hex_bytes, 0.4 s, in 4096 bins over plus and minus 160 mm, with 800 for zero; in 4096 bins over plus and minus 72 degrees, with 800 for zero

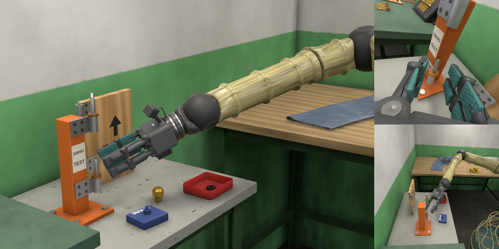R -172 437 1208, -87 39 -30, -33 -1 94, 39. Camera 555, 0 28 96, 100 1 0

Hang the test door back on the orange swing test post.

8DA8656E382879B7D2A02
